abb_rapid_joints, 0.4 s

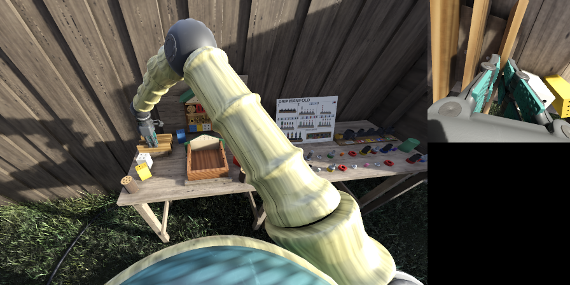R joints 123 -15 25 73 -17 -51 135, 828 155 95, -1 1 -100, -99 15 1, 9. Torso joints 664. Base. Camera 131 -22 669, 72 -20 -67, -27 -96 0
MoveAbsJ [122.7,-14.6,25.1,73.2,-16.6,-50.6,135.0], vmax, fine, tool0;
g_MoveTo 9.3;
Set_torso [663.6];
Set_base [0.0,0.0,0.0];

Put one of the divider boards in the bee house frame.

MoveAbsJ [123.9,-14.4,25.4,73.4,-16.1,-51.5,134.7], vmax, fine, tool0;
g_MoveTo 0.2;
Set_base [0.1,0.0,0.0];
